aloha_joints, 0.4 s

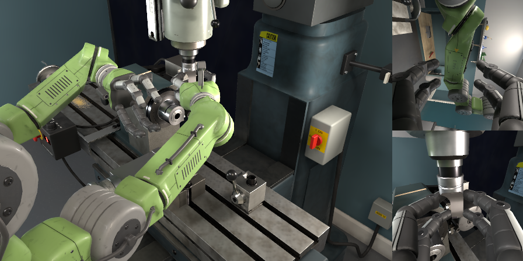R joints -16 -5 72 31 87 -51 32, 659 145 251, 53 84 -9, 85 -53 0, 23, tips 18 -24 147, 18 15 147, -18 16 147, -18 -17 147. L joints 13 -28 86 49 139 -137 158, 445 35 280, -5 -99 -14, 0 -14 99, 57, tips 18 37 147, 18 -37 147, -18 -37 147, -18 37 147. Torso joints 758. Camera 80 -535 685, 55 63 -55, 75 -66 -1
[0.223, -0.484, 1.507, 0.854, 2.422, -2.394, 2.758, 0.46, 0.018, 0.037, 0.147, 0.018, -0.037, 0.147, -0.018, -0.037, 0.147, -0.018, 0.037, 0.147, -0.284, -0.081, 1.259, 0.543, 1.511, -0.888, 0.551, 0.18, 0.018, -0.024, 0.147, 0.018, 0.015, 0.147, -0.018, 0.016, 0.147, -0.018, -0.017, 0.147, 0.758]

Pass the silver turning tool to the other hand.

[0.222, -0.487, 1.509, 0.857, 2.421, -2.393, 2.758, 0.46, 0.018, 0.037, 0.147, 0.018, -0.037, 0.147, -0.018, -0.037, 0.147, -0.018, 0.037, 0.147, -0.284, -0.085, 1.262, 0.545, 1.511, -0.889, 0.551, 0.02, 0.018, 0.007, 0.132, 0.018, -0.026, 0.120, -0.018, -0.026, 0.120, -0.018, 0.025, 0.120, 0.758]
